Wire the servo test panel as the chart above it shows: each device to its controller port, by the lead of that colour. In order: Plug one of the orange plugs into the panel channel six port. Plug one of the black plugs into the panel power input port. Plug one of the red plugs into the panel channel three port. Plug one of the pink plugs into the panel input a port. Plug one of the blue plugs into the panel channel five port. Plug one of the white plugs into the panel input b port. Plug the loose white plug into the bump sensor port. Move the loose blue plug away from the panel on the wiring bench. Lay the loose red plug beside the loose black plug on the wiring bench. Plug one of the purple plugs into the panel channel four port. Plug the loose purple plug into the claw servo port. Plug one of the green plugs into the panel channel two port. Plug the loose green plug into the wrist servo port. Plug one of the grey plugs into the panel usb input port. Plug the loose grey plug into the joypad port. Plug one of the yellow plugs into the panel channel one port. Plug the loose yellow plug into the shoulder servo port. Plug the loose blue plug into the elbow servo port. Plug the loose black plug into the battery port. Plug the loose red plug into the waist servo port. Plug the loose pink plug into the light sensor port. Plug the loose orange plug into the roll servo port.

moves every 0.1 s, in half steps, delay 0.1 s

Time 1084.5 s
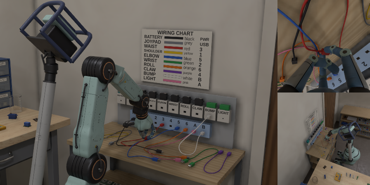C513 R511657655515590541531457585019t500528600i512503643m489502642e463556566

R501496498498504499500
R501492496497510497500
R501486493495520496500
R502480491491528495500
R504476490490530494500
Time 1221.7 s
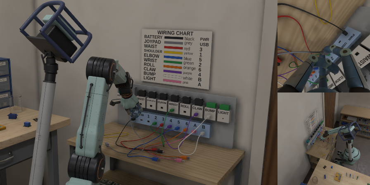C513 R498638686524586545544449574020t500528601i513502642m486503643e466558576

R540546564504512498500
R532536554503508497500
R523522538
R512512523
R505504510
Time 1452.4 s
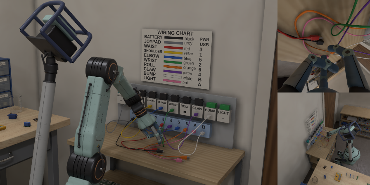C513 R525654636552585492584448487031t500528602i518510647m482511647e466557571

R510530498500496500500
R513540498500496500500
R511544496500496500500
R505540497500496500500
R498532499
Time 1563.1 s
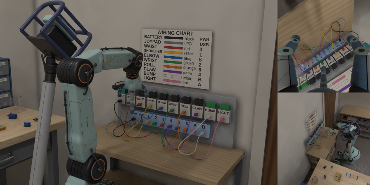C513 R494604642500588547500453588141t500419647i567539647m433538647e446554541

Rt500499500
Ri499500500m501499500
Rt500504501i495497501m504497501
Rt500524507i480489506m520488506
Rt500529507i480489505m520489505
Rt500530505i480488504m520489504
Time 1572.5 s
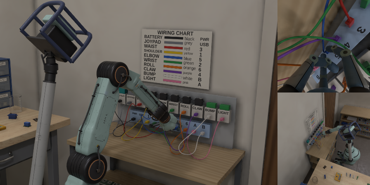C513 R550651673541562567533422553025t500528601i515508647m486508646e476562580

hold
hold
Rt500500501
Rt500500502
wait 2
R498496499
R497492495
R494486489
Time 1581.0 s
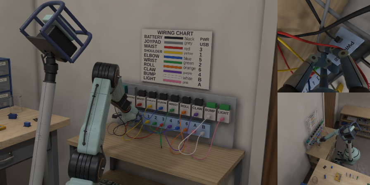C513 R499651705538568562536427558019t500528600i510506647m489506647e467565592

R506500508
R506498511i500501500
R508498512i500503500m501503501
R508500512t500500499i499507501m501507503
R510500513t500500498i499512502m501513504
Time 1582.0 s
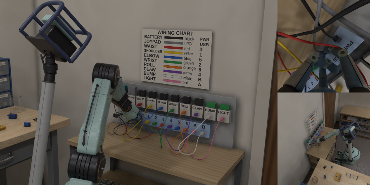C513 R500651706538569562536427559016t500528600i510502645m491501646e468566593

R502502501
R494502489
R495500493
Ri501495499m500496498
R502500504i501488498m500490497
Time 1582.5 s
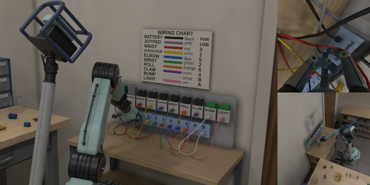C513 R499651704538569562536427559023t500528600i509512648m490511648e467565591

Ri501484497m500486495
R500500500i500494498m500495498
Ri499502500m501502500
Rt500500501i499506501m500506502
Ri500505502
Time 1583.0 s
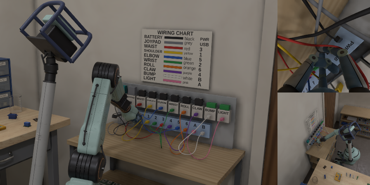C513 R499651705538568562536427558016t500528600i510502645m490502645e467565591

Rt500500502i500503501m500503501
hold
hold
Rt500500499
Rt500500498
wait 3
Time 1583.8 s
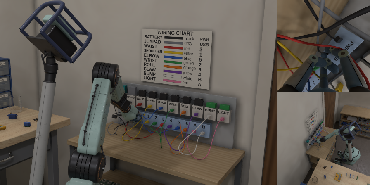C513 R499651705538568562536427558018t500528600i510506647m490506646e467565591

Rt500500501i505503500m495503501
hold
Rt500500502
Rm498501500
hold
Rt500500499
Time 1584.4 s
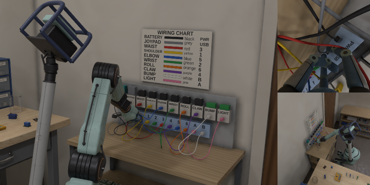C513 R499651705538568562536427558025t500528601i514509647m485508647e467565591

Rt500500498
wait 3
R498496499502500501500t500500501
R497490495
R494484489t500500502
R492478485
R489474480
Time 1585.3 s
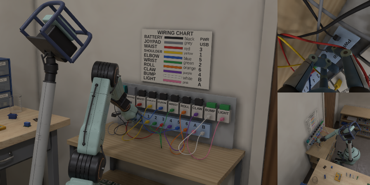C513 R498648703538568563536427558025t500528602i514509647m485508647e467563588

R485470474
R484468470
R484468470
R482470472
R483472474
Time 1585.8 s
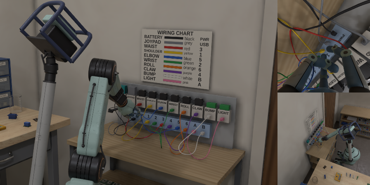C513 R493639695538568563536427558025t500528603i515509647m485508647e465559578

R490480481
R494488489
R497494495
R497496497
hold
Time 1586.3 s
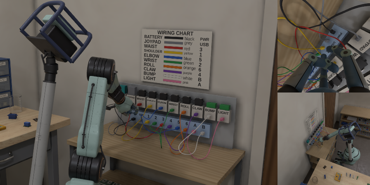C513 R492636692538568563536427558025t500528603i515509647m485508647e465557573

hold
hold
R498494496497500500500
R494486489496500502500
R486474480493500505500
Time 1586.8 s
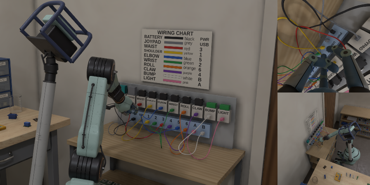C513 R491634691538569562536428559025t500528603i515509647m485508647e465557572

R479466472489498506500
R478460470488494508500
R480456475488488508500
R483456477486480507500
R486454480486474507500
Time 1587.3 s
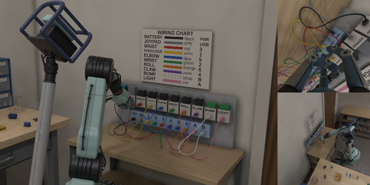C513 R485623683528578557534437569025t500528603i515509647m485508647e464555563

R486454480486472507500
R487454481488474505500
R486454483488472505500
R486452483486472504500
R487456484487474502500
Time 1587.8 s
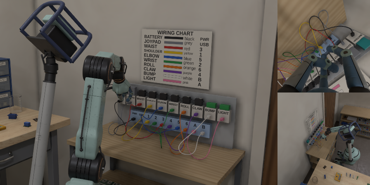C513 R481611677511585552517447583025t500528603i515509647m485508647e463555559

R487460484487474502500
R491470489490480502500
R495480493494488500500
R498490496
hold
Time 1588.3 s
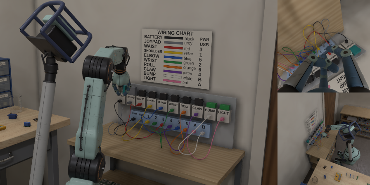C513 R479604674502589546504454588025t500528603i515509647m485508647e463555560

hold
hold
Rt500488521i502501500m498501500
Rt500455541i512507500m488507500
Rt500434540i519511500m482510500
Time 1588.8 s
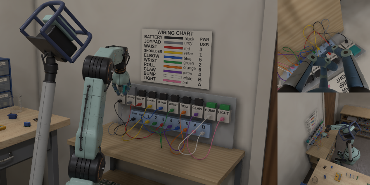C513 R479604674502589546505454588023t500523613i515509647m485509647e463555560

Rt500431525i526515501m469518500
Rt500452508i532518500m471517501
Rt500459502i538522499m464521499
Rt500466499i529516499m473516499
Rt500475498m482510499
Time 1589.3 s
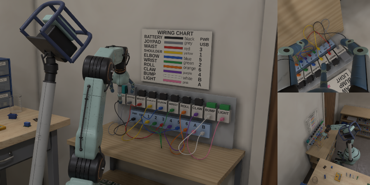C513 R479604674502589546505454588125t500431649i562536648m439535648e463555560

Rt500488498i509505499m490506499
Rt500495499
Rt500500501
Rt500499500
Rt500499500
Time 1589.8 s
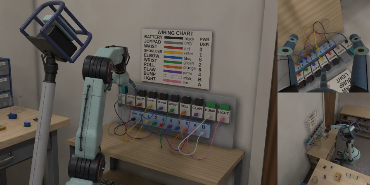C513 R479604674502589546505454588142t500419647i571541647m429541647e463555560

hold
hold
hold
Rt500501500
hold
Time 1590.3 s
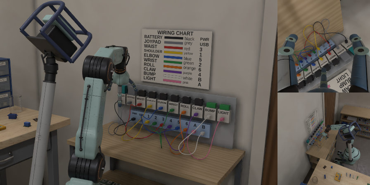C513 R479604674502589546505454588142t500418647i571541647m429541647e463555560

hold
hold
hold
hold
hold
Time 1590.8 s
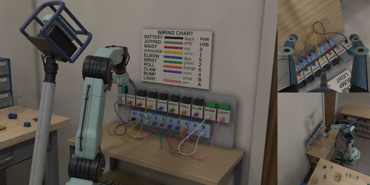C513 R479604674502589546505454588142t500418647i571541647m429541647e463555560

done
